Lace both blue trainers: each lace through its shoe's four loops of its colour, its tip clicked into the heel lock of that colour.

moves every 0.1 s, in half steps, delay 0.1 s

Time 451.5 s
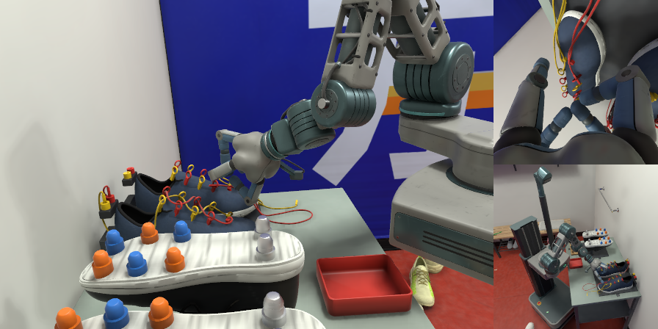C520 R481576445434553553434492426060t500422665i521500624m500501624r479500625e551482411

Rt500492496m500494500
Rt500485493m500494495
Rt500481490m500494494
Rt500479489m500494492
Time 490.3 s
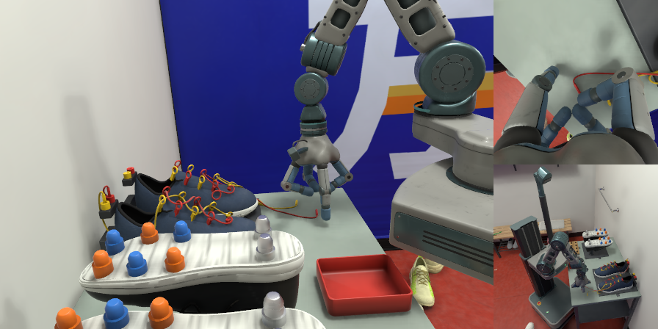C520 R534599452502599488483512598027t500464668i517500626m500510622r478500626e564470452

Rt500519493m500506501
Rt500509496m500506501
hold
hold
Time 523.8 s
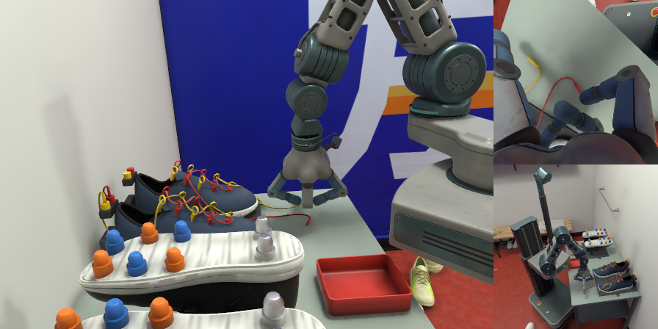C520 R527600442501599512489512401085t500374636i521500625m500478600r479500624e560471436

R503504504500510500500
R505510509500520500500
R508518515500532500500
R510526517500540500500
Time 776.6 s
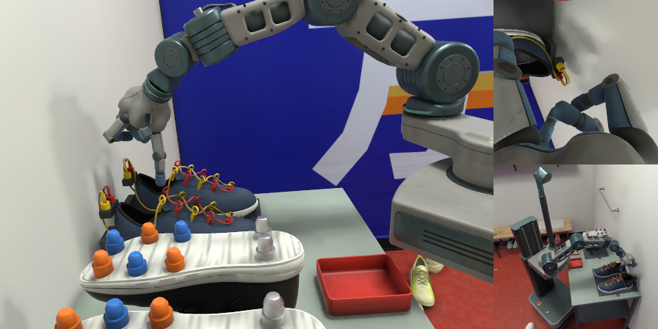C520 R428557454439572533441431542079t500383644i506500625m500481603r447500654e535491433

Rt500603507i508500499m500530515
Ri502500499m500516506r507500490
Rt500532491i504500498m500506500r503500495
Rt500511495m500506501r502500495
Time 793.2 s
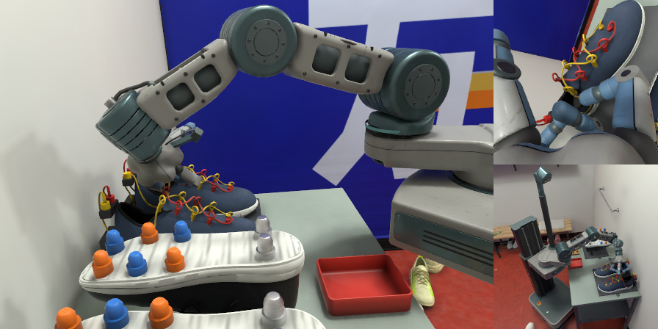C520 R451578449505566575461570440084t500374636i520500625m500476598r479500624e503506397

R500510512
R501508510
R501506506
R499504504
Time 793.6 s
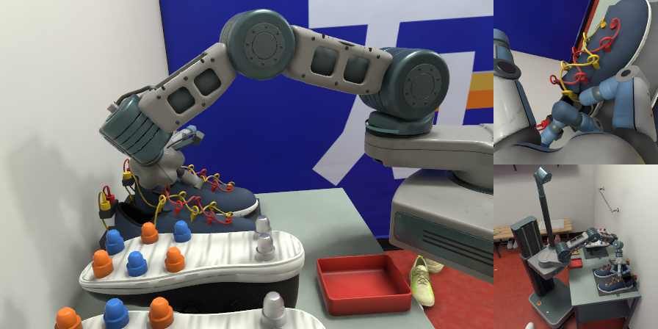C520 R451581451505566575461570440084t500374636i520500625m500476598r479500624e502507398

hold
hold
hold
Ri495500502r505500502
hold
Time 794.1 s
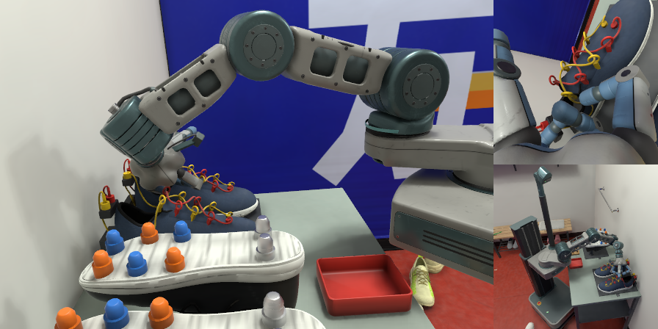C520 R451581452504566575461570440084t500374636i520500625m500476598r479500624e502507399

Ri495500502r505500502
Ri495500502r505500502
Ri495500502r505500502
Ri495500501r505500501
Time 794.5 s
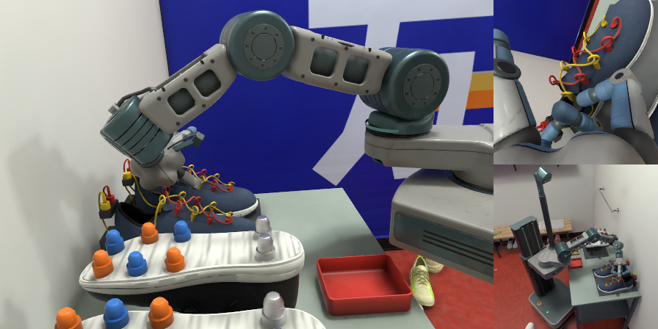C520 R451581452504566575461570440084t500374636i514500627m500476598r485500627e502507399

Ri494500500r505500501
Ri494500498r506500499
Ri493500497r506500498
Ri493500496r507500497
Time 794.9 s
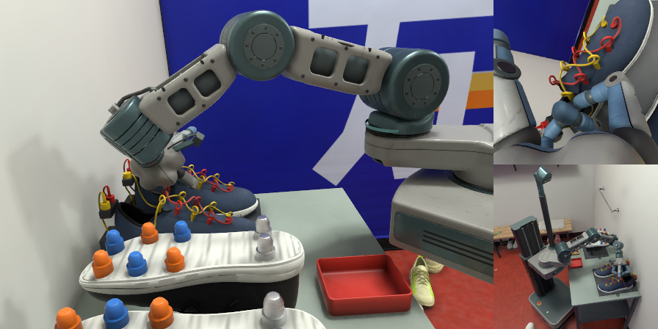C520 R451581452505566575461570440084t500374636i508500628m500476598r491500628e502507399

Ri493500496r507500496
hold
Rr507500495
hold
R502500500i494500495
R500498498498500502500r507500494
R501494496494502503500
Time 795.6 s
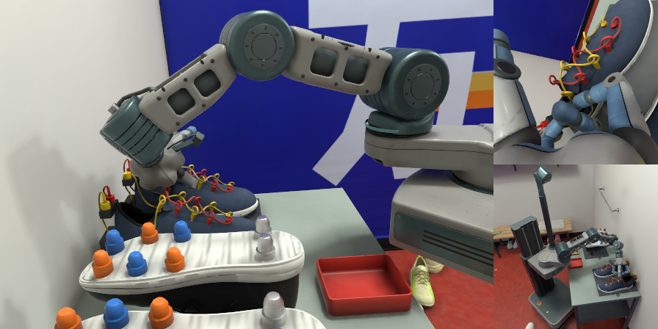C520 R451581452504566575461570440084t500374636i507500629m500476598r492500629e502507399

R501492496485504508500r508500494
R499492496480506512500
R499490496476508513500e529468540
R499490494474506515500
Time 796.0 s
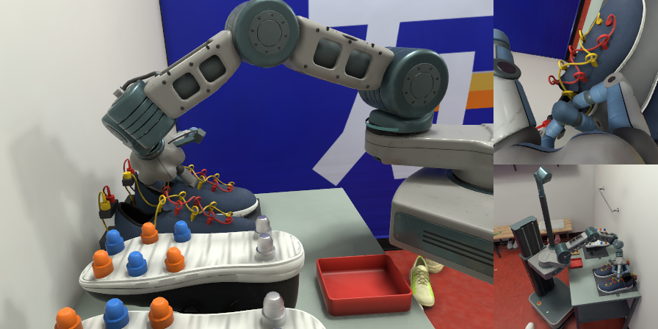C520 R451580451503573568455562435084t500374636i507500629m500476598r493500629e505502402

R499492496478506511500r508500493
R502494498485504506500
hold
R500500500498500502500
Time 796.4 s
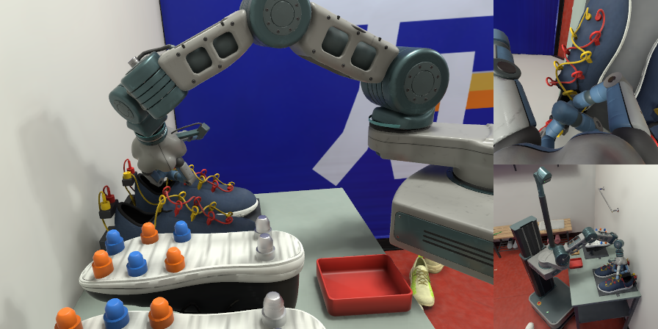C520 R451579449499582557448548429084t500374636i508500629m500476598r493500629e510497410

hold
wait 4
Rt500499499r502500498
hold
R500498500498502502500r502500498
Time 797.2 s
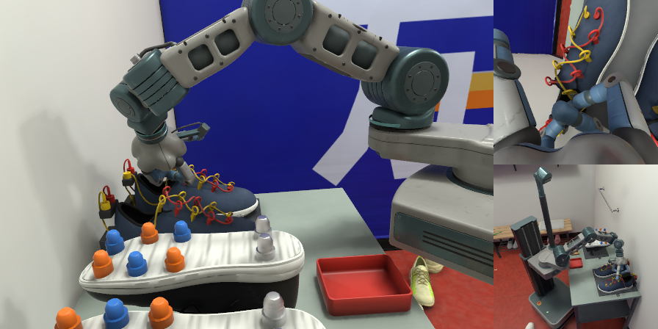C520 R451579449499583556448547429084t500373635i507500629m500476598r492500630e511496410

R498498498494502501500r502500498
R496500497492502503500r502500498
R494500497489504505500
R497500496487504504500r502500498
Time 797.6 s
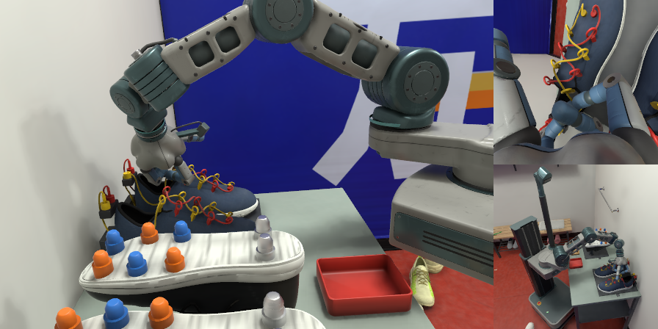C520 R450579449498585552446543428084t500373635i507500629m500476598r491500630e511495412

R497500496485502504500
R497500496487502504500r502500498
R497500496487504504500
R495500493487504504500r502500498
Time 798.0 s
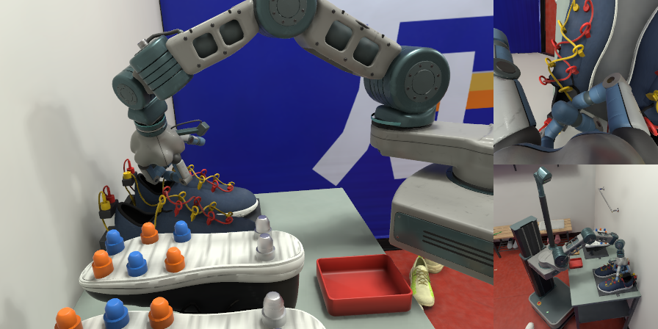C520 R449579447497590544443535425084t500373635i506500629m500476598r491500630e513494416

R495500495485502504500
R497500496485502504500r502500498
R497500496487502504500
R497500496489502505500
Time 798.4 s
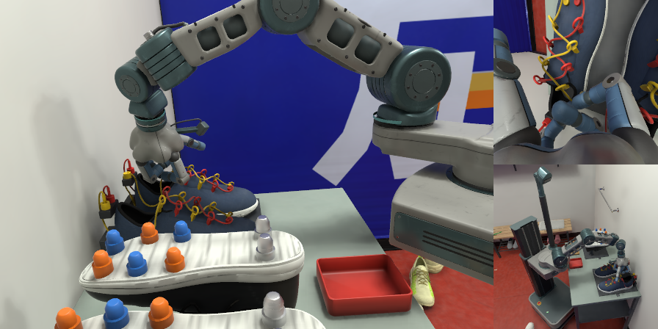C520 R448579446495593535441526424084t500373635i506500628m500476598r490500629e515493420

R498500498492502503500r502500499
hold
hold
hold
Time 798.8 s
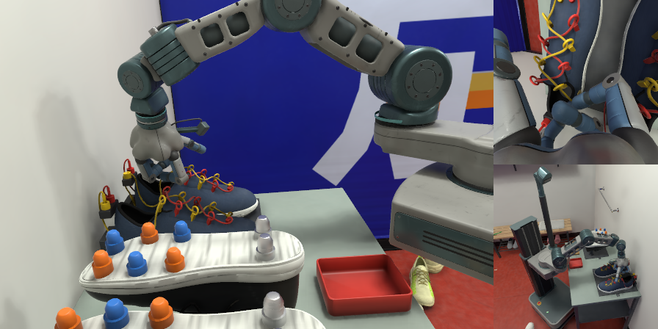C520 R448579445494595531439521423084t500373635i505500628m500476598r490500630e517492423

hold
hold
hold
hold
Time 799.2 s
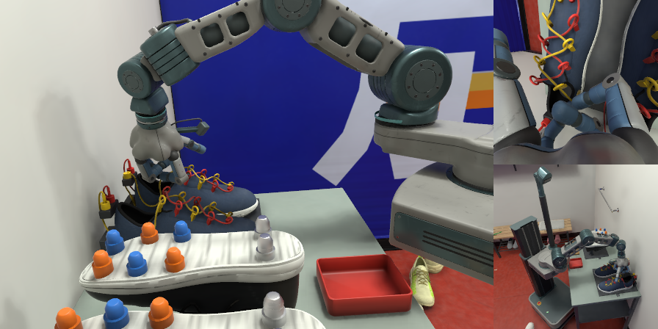C520 R448579445494595531439521423084t500373635i505500628m500476598r490500630e517492423

hold
hold
hold
hold
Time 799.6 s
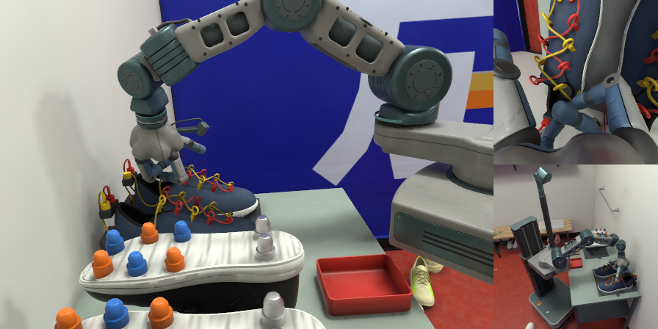C520 R448579445494595531439521423084t500373635i505500628m500476598r490500630e517492423

hold
hold
hold
hold
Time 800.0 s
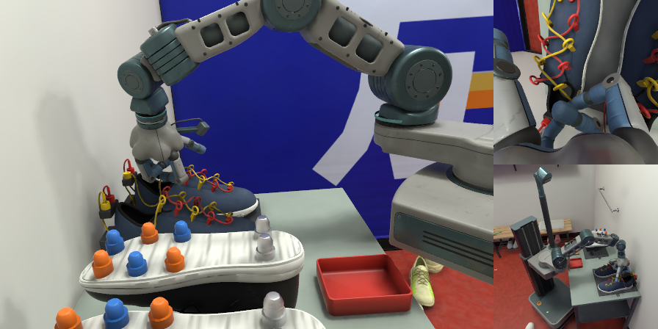C520 R448579445494595531439521423084t500373635i505500628m500476598r490500630e517492423

hold
hold
R498498500
R496498497498502502500
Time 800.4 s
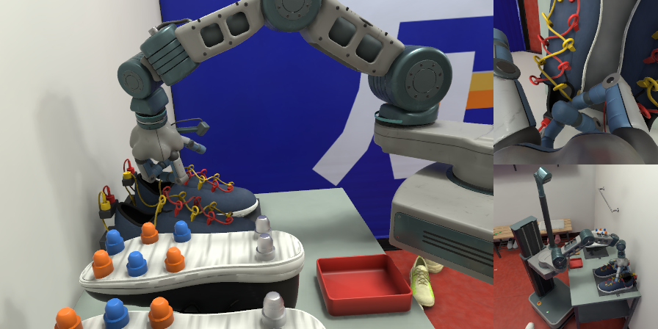C520 R448579445494595531439521423084t500373635i505500628m500476598r490500630e517492423

R496498497498504502500
R496498497498504502500
R495498495497504504500
R494496497496504503500
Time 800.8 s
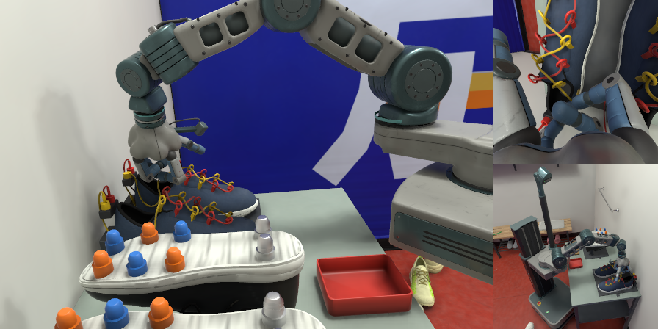C520 R447579444493595530437519424084t500373635i505500628m500476598r490500630e517492423

R494496497496504503500
R494496497
R495496495498504502500
R495496495497504504500
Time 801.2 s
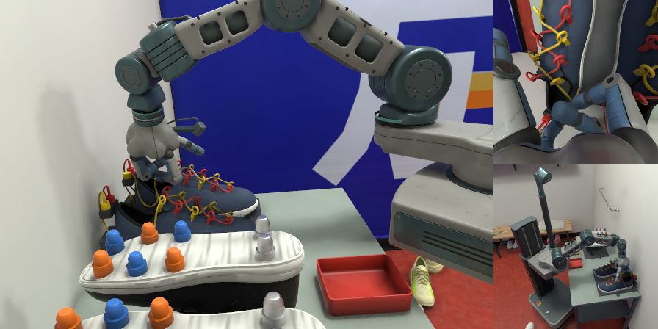C520 R445578444492596528435516426084t500373635i505500628m500476598r490500630e517492423

R494498497497504504500
R494498497496504503500
R493498495496504501500
R495496495498504502500
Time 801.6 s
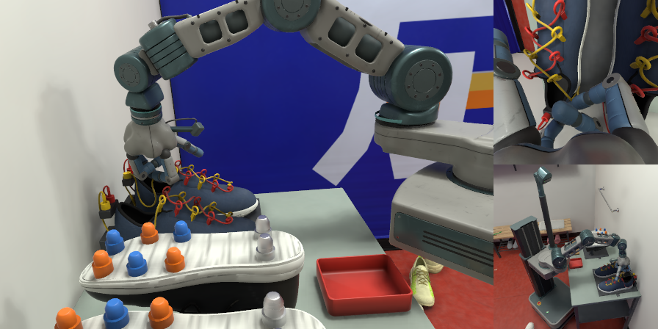C520 R444578443491596525432513428084t500373635i505500628m500476598r490500630e517492424

R495498495498502502500
R496498497498502502500
hold
hold
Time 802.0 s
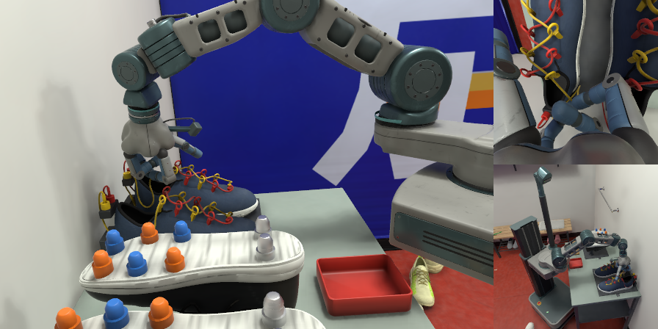C520 R443577442490597524431511429084t500373635i505500628m500476598r490500630e517492424

hold
hold
hold
hold
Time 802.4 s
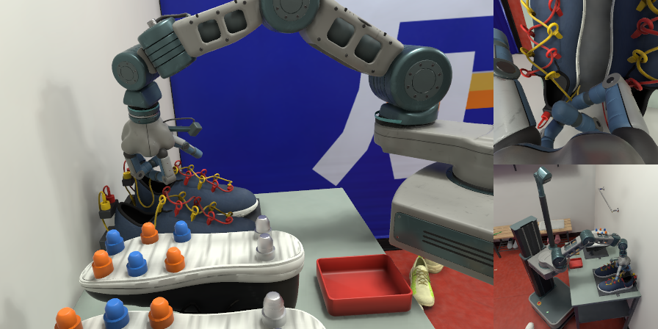C520 R443577442490597524431511429084t500373635i505500628m500476598r490500630e517492424

hold
hold
hold
hold
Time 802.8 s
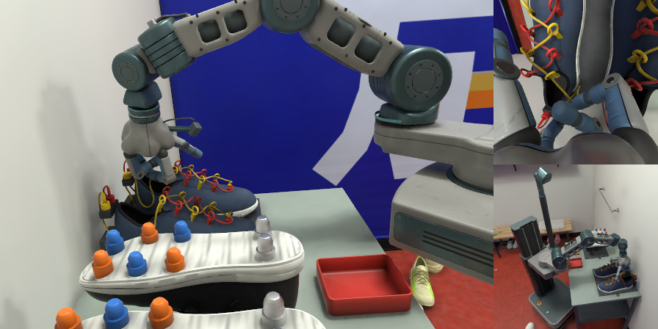C520 R443577442490597524431511429084t500373635i505500628m500476598r490500630e517492424

hold
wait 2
R498496500498502502500
R498494500496504503500
R496488499491506507500
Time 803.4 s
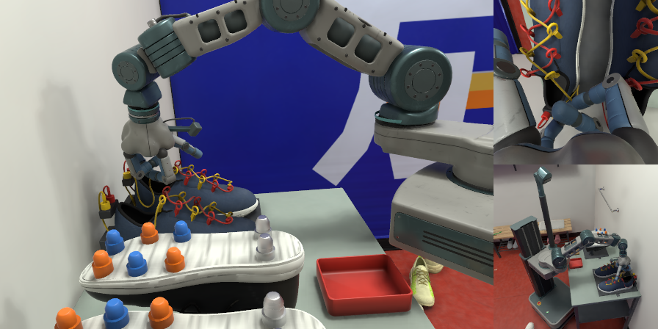C520 R443577442490597524430510429084t500373635i505500628m500476598r490500630e517492424

R494484499489508509500e517498522
R492482501487510510500
R492482501487510510500
R490480501484510512500
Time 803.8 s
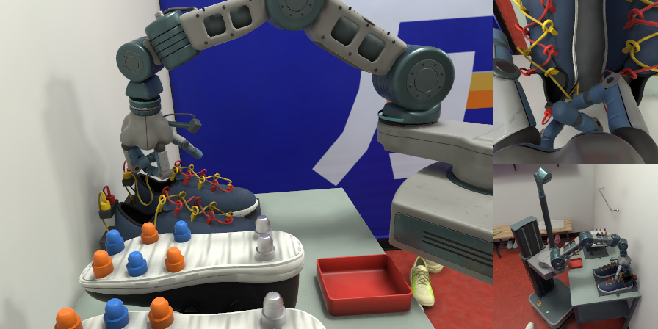C520 R442574442486597517426501433084t500373635i505500628m500476598r490500630e520491428

R492482501484512512500
R491482505484514512500
R491482505484514514500r502500498
R491482507484514514500
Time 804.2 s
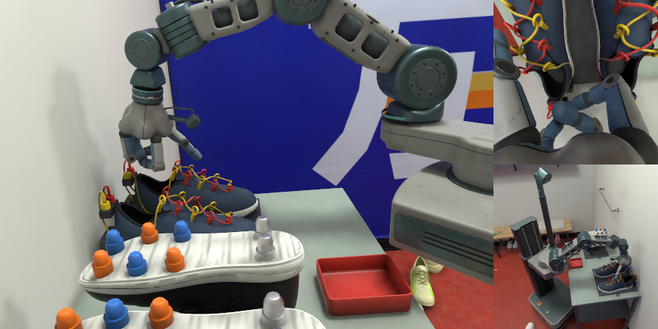C520 R439570442479597509420488441084t500373635i505500627m500476598r490500630e523489434

R491482507484514514500
R489482505484512516500
R491482505486512516500
R493480507486514514500r502500499
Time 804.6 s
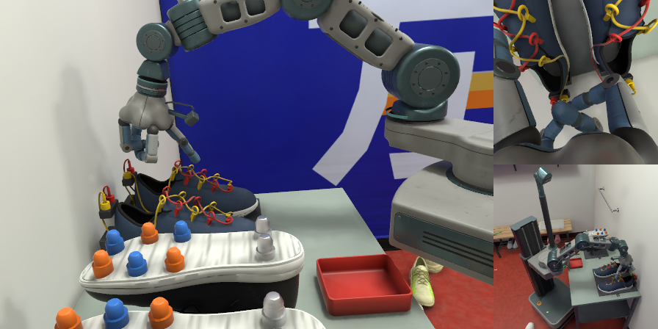C520 R437566442469595500417473451084t500373635i504500627m500476598r490500630e528487439

R491480507488514513500
R491484509491512511500
R491484507491512511500
R491482509490514513500
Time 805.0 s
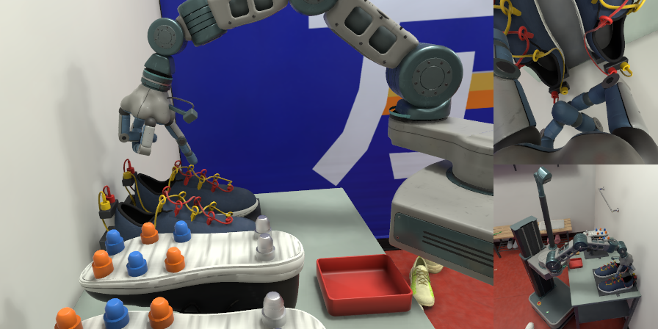C520 R435562444460591496416461463084t500373635i504500627m500476598r489500630e531486442

R493482509491514511500
R493482507492512511500
R491484507492512511500
R493482509492512511500
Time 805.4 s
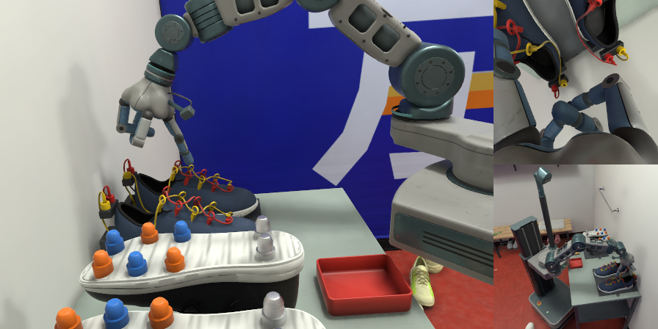C520 R433559445452587494416452474084t500373635i504500627m500476598r489500630e534484444

R493482509492512511500
R494482511493512509500
R494484511493510509500
R495484509493510509500
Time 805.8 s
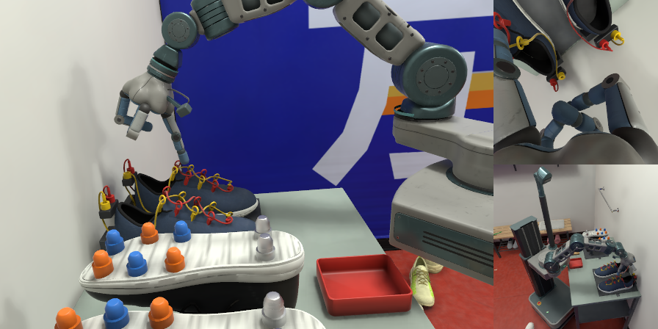C520 R431555447445583494418445485084t500373635i504500627m500476598r489500630e537483445

R497484508495510509500
R497488508497508506500
R499492506497504504500
hold
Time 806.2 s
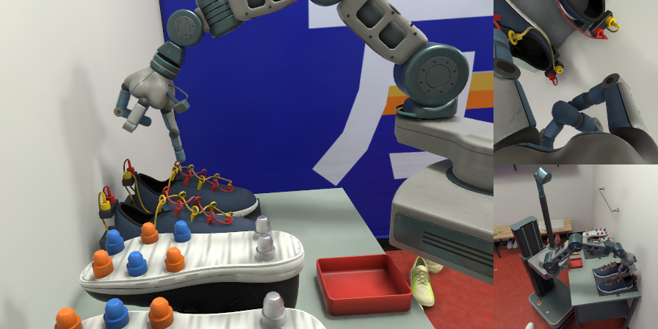C520 R430551449440580495421439492084t500373635i504500627m500476598r489500630e539482446

hold
hold
R498500500
hold
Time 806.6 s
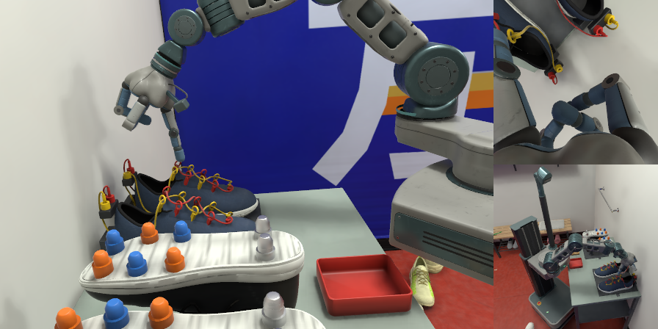C520 R430551449439579495421439493084t500373635i504500627m500476598r489500630e539482446

hold
hold
R508500499499510494500t500501501r508500495
R518498498496520485500
R531496494491536473500
